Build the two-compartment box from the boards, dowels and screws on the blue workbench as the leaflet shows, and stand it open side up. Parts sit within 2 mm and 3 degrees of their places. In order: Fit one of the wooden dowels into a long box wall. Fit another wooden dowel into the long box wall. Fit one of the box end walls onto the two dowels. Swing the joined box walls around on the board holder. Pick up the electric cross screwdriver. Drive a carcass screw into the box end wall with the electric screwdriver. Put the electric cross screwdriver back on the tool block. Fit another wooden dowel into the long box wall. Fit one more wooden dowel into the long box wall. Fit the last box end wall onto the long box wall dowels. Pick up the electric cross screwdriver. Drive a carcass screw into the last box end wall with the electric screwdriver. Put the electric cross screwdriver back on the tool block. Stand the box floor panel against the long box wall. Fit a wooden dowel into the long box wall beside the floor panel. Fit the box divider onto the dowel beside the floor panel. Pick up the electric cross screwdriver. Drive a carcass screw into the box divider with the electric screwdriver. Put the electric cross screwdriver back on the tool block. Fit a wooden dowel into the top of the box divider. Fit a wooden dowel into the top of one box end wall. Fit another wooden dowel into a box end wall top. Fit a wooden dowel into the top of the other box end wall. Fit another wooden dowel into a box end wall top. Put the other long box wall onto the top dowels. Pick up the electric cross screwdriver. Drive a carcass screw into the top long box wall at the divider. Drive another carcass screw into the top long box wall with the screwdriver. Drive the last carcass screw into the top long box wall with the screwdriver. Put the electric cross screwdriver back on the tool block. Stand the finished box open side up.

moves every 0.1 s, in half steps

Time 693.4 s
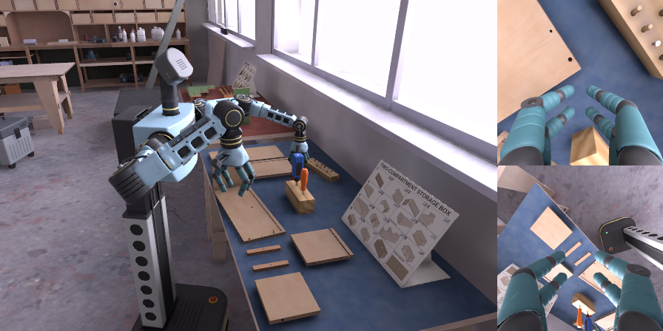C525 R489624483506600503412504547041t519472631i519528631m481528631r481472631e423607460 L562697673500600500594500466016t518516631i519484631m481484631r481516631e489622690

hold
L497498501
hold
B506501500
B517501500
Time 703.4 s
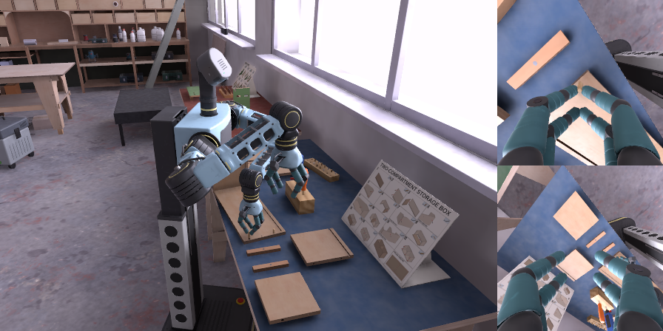C525 R526624481506600503412504547041t519472631i519528631m481528631r481472631e460606458 L500704545500600500409500541003t518509631i519490631m481493630r481506630e534629611

L502498508
hold
L501498507
hold
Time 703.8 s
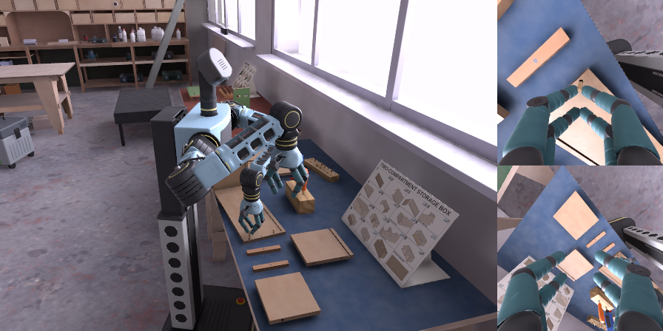C525 R526624481506600503412504547041t519472631i519528631m481528631r481472631e460606458 L501704546500600500409500541003t518509631i519490631m481493630r481506630e535628612

hold
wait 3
L497504501i500510495m500507497r500493497
L497510501
L496512503t500495499i500510496
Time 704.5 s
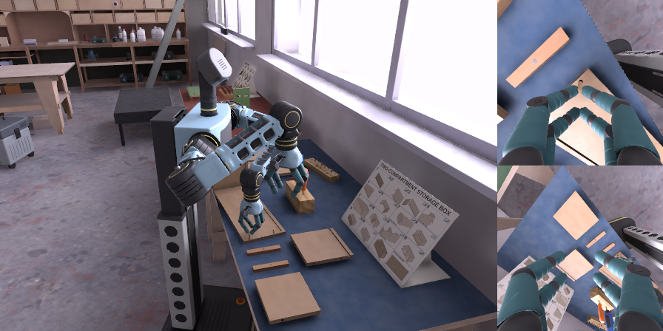C525 R526624481506600503412504547041t519472631i519528631m481528631r481472631e460606458 L501704546500600500409500541003t518509631i519491631m481494630r481506630e535629612

L496512503
L496510503t500494498
L499508502
hold
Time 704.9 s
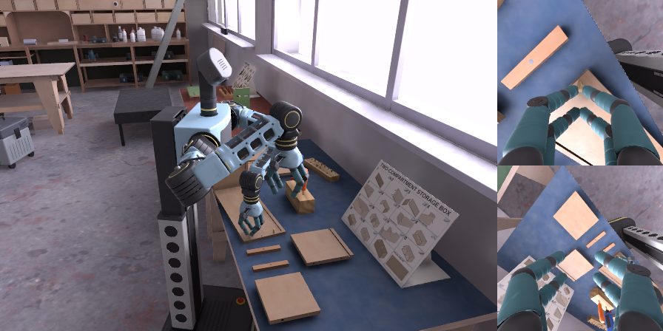C525 R526624481506600503412504547041t519472631i519528631m481528631r481472631e460606458 L501706546500600500409500541003t518509632i519491631m481494630r481506630e534630612

L499502502
hold
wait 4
Lt500497499i500505498m500504499r500496499
Lt501500500i500501500m500501500r500501500
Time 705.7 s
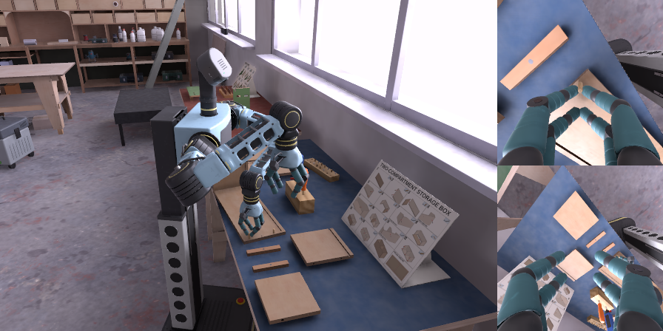C525 R526624481506600503412504547041t519472631i519528631m481528631r481472631e460606458 L501707546500600500409500541003t518509631i519490631m481493630r481506631e534630612

Lt500502500i500498500m500498500r500502500
Lt500504500i500496500m500496500r500504500
Lt500505500i500494500m500494500r500506500
Lt500504499m500494500r500506500
Li500498500r500505500
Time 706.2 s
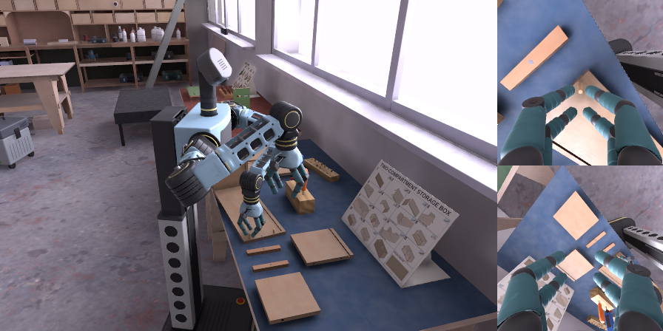C525 R526624481506600503412504547041t519472631i519528631m481528631r481472631e460606458 L501707546500600500409500541014t518515631i519485631m481488631r481512631e534630612

Lm500497500
Lt500499500
hold
L499494502
L499486502
L498478504t500496500i500505500m500504500r500496500
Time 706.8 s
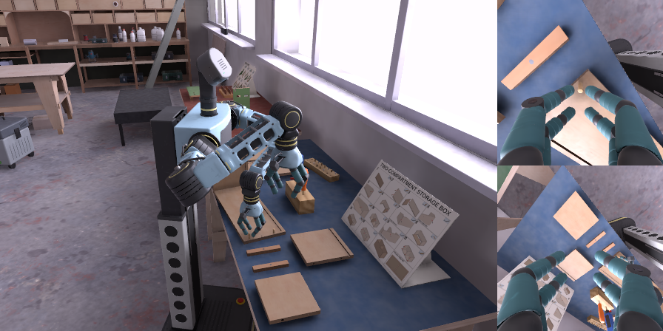C525 R526624481506600503412504547041t519472631i519528631m481528631r481472631e460606458 L501706546500600500409500541014t518515631i519484631m481485631r481515631e534629612

L498476504
L496480503t500495500i500505500m500504500r500496500
L497486501t500495500i500505500m500504500r500496500
L497496501t500495500i500505500m500504500r500496500
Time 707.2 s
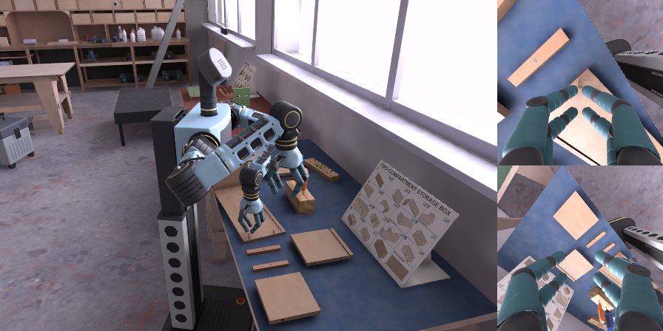C525 R526624481506600503412504547041t519472631i519528631m481528631r481472631e460606458 L501703546500600500409500541005t518510631i519489631m481489631r481511631e535628612

L499506502t500495500i500505500m500504500r500496500
L499514502i500504500m500504500r500496500
L498516504t500499500i500502499m500501500r500499500
L498516504t500496498i500507497m500505498r500495498
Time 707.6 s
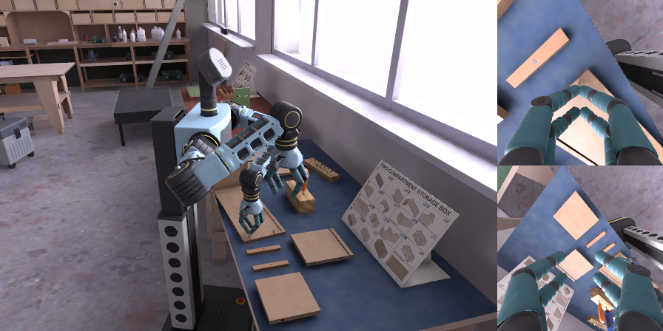C525 R526624481506600503412504547041t519472631i519528631m481528631r481472631e460606458 L501704546500600500409500541000t518506631i519493632m481493631r481507631e535628612

L498516504t500494497i500510495m500508496r500491496
L499520502
L499522502i500509496
L499520502r500493497
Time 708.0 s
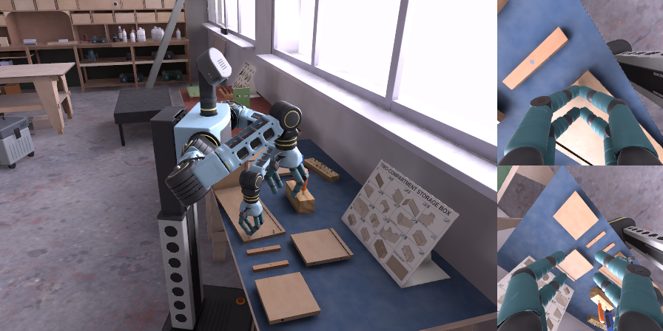C525 R526624481506600503412504547041t519472631i519528631m481528631r481472631e460606458 L500706546500600499409500541000t518504630i519494631m481494630r481506631e534629612

hold
hold
hold
R512528511511508508500t500502500i500496500m500496499r500505499 L501482503t500498499i500508497m500506497r500494497
R525558521522518519500t500508499i500487498m500487497r500513497 L501450503501498498500t501501501i500504499m500502499r500498499
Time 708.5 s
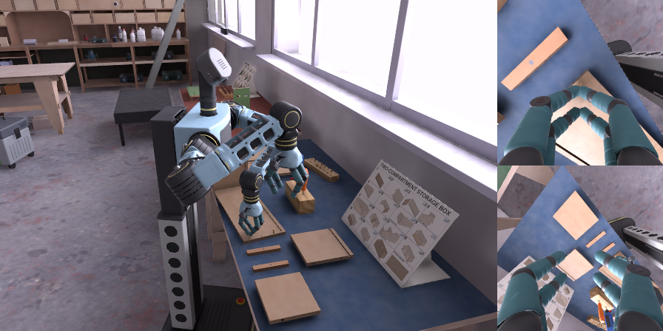C525 R526624481506600503412504547040t519472631i519528631m481528631r481472631e460606458 L500706546500600499409501541000t518504629i519494631m481494630r481506631e534629612

R539590533534526530500t500501500i500500501m500501500r500499500 L507424504501490498500t500505501i500498500m500498500r500502500
R546606541540532535500i500503501m500504501r500496501 L517416507500480500500t500505501i500496500m500496501r500504501
R549616545545536538500t500496501i500506501 L532440513500462500500
R550620546547538539500 L546468516502446501500r500502500
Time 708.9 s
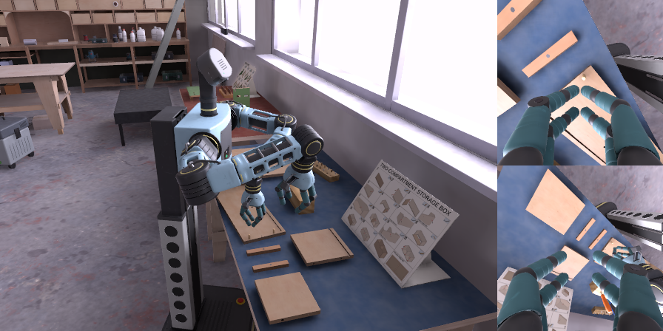C525 R532638486491597521421480557036t519474631i519525631m481526631r481474631e467606459 L502696546501600499406501535001t518509631i519491631m481491631r481508631e536624615

R550622546548538537500 L555490516502436501500t500501500m500499500
R551624544548538537500 L559500516502430501500
R550626543546538537500e575524521 L562504516501430498500
R549626545545538538500 L561506517501428498500
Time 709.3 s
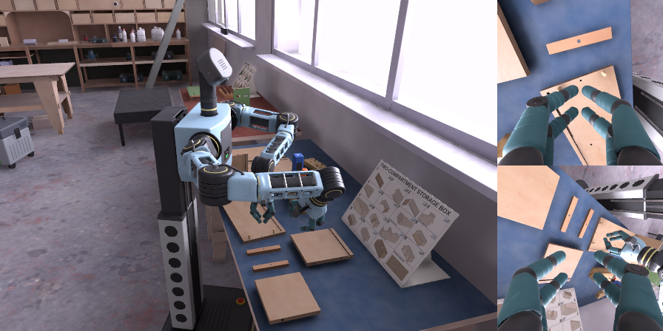C525 R541658494477584550442447562039t519472631i519527631m481527631r481473631e479609461 L511693549500600500400500500004t518510631i519490631m481490631r481510631e539624620

R549626545545540538500 L561504517501428498500
R549624545546540537500 L561504517500428500500
R545618543543536535500 L561504517500430500500
R541606538538532530500 L561506517500430500500
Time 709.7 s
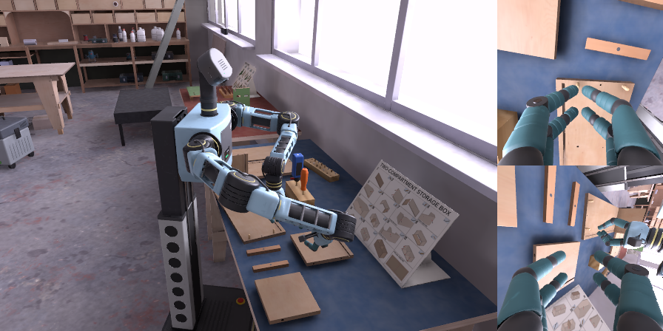C525 R550680502473558577473419552039t519472631i519527631m481528631r481473631e493619467 L523694551500600500410500456004t518510631i519490631m481490631r481510631e540624625

R530586532531526523500 L559506516501430498500
R521562525523522517500 L559504516501430498500
R511536517513514509500 L559504516501430498500
R504516509 L559504516498430499500
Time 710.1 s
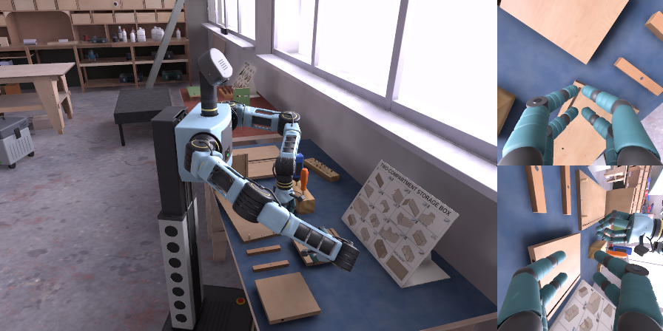C525 R555691506477543587489410542039t519472631i519527631m481528631r481473631e501631474 L533695553500600501435501424004t518510631i519490631m481490631r481510631e541625628

L561504517498428499500
L561506517498428499500
R498500504500500500500 L561506517500430500500
L561506517500430500500
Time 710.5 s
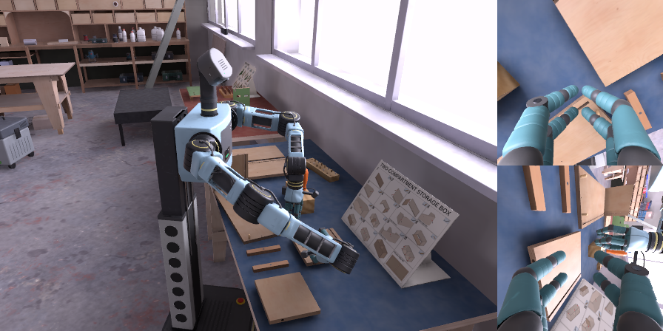C525 R555692507478542588490409541039t519472631i519527631m481528631r481473631e501632475 L543696556500600500470500405004t518510631i519490631m481490631r481510631e541626631

L561504517501430498500
L559504516501430498500
L553502515501436498500
L545502513500446500500
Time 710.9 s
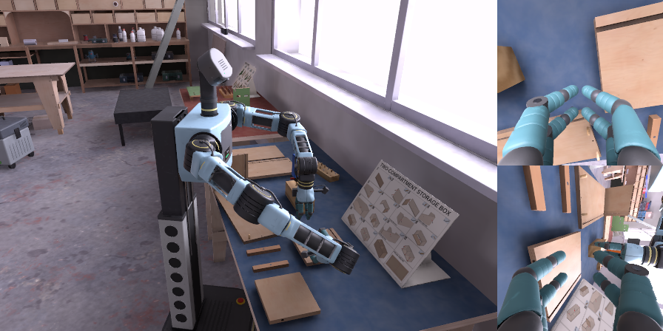C525 R555692507478542588490409541039t519472631i519527631m481528631r481473631e502632475 L552697558500600501504501400004t518510631i519490631m481490631r481510631e541627632

L528502511500466500500
L514500508498482499500
hold
hold
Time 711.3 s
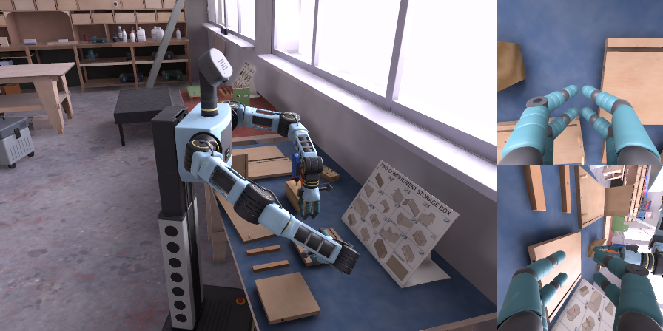C525 R555692507478542588490409541039t519472631i519527631m481528631r481473631e501632475 L557698559500600500524500403004t518510631i519490631m481490631r481510631e541627633

hold
B500499500
B503492500
L497500501 B508481501
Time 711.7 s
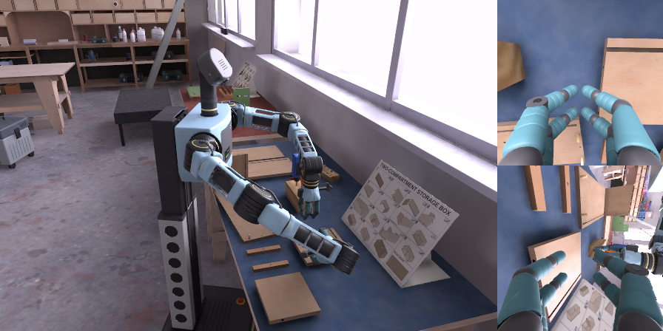C525 R555692506478542588490409541039t519472631i519527631m481528631r481473631e502632474 L558697559500600500524500403004t518510631i519490631m481490631r481510631e542627632

B512474501
B510477501
B505487500
hold
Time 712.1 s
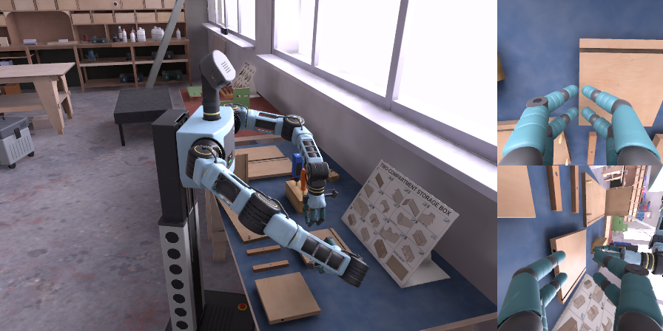C525 R559693495478541588490409540039t519472631i519527631m481528631r481473631e504632465 L561698547500600501525501403004t518510631i519490631m481490631r481510631e544627623

hold
hold
L500500500
hold
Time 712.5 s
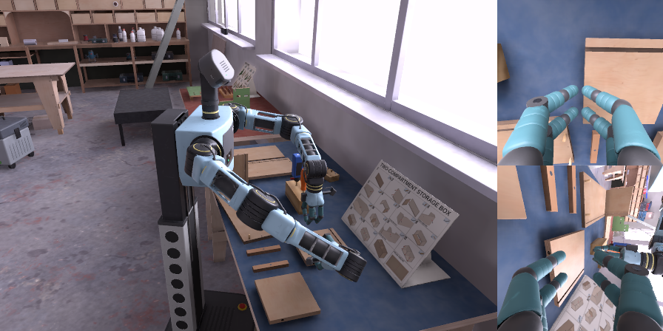C525 R557692498478543588489410541039t519472631i519527631m481528631r481473631e504632465 L560697550500600500525500403004t518510631i519490631m481490631r481510631e544627623

hold
hold
hold
L497498505500500500500
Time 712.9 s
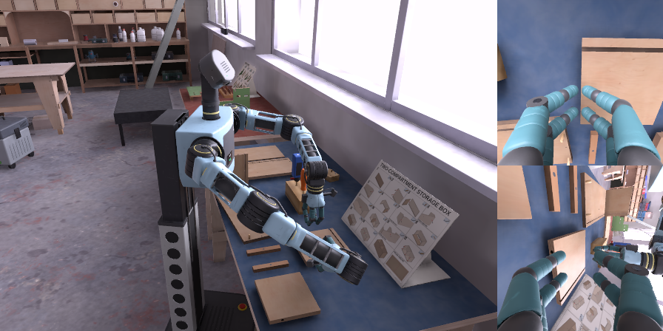C525 R558692497478542588490409541039t519472631i519527631m481528631r481473631e504632465 L560698549500600500524500403004t518510631i519490631m481490631r481510631e544627623

hold
hold
R497498501
hold
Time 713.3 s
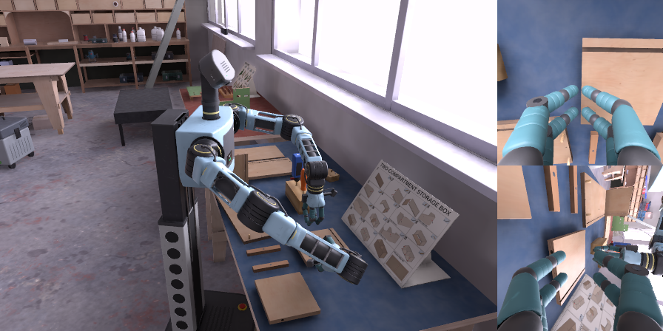C525 R558692497478542588490409541039t519472631i519527631m481528631r481473631e504632465 L560698549500600500525501403004t518510631i519490631m481490631r481510631e544627623

hold
hold
hold
hold
R499498506 L498520504
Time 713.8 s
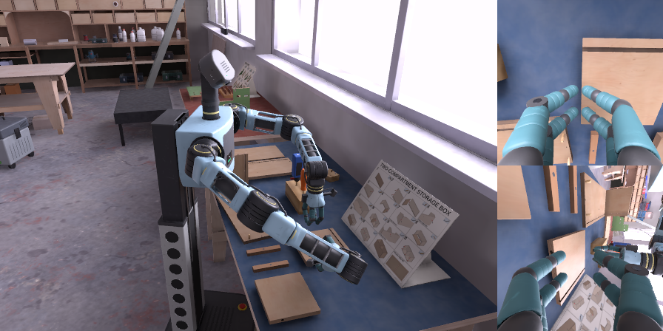C525 R558692497478542588490409541039t519472631i519527631m481528631r481473631e504632465 L560698549500600500525500403004t518510631i519490631m481490631r481510631e544627623

R499496511 L498538504
R499496511 L498546504
L499538502498500499500
L500528504
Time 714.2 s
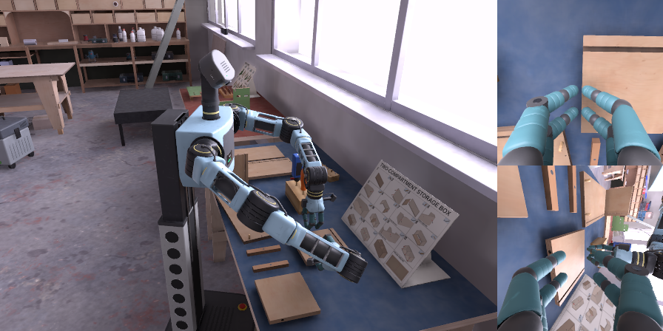C525 R558692498478542588490409541039t519472631i519527631m481528631r481473631e504632465 L560703549500600501524501403004t518510631i519490631m481490631r481510631e543630622

L498522504
L497516505
L496514507
L497514510
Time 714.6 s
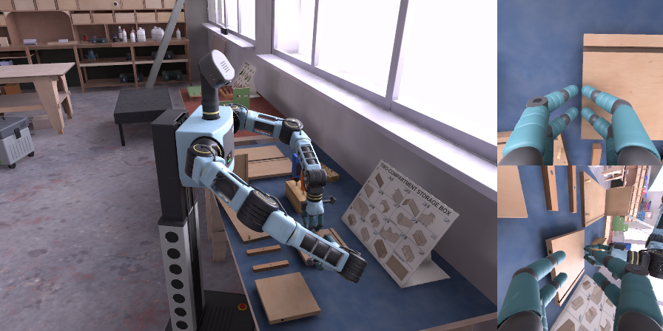C525 R558692498478542588490409541039t519472631i519527631m481528631r481473631e504632465 L560707549500600500525500403004t518510631i519490631m481490631r481509631e543632622

L496516511
L496514511r500501501
R498498504 L496514511
hold
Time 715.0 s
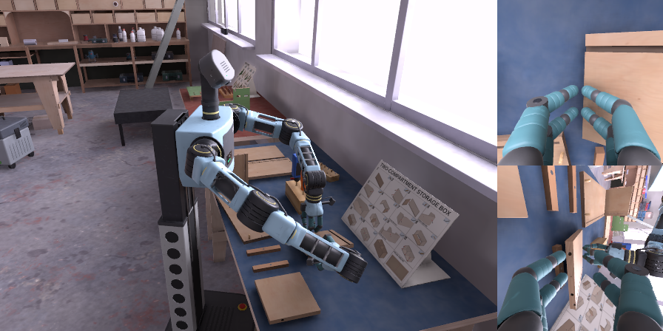C525 R558692498478542588490409541039t519472631i519527631m481528631r481473631e504632465 L560709551500600500524500403004t518510631i519490631m481490631r481509631e543632623

Lt501501501
Lr500502501
hold
Lt500502501
hold
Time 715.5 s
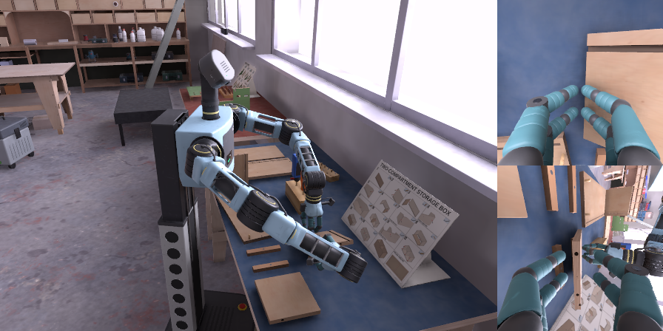C525 R558692498478542588490409541039t519472631i519527631m481528631r481473631e504632465 L560709551500600500524500403003t519509631i519490631m481490631r481509631e543633624

Lr500503501
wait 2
R493516521502498501500t500505499i500493499m500494499r500507499 Lt500502501
R489532542506498501500t500515496i500477493m500477493r500523493 Lt500503501
R485540558t500508498i500488497m500488497r500512497 Lr500503501
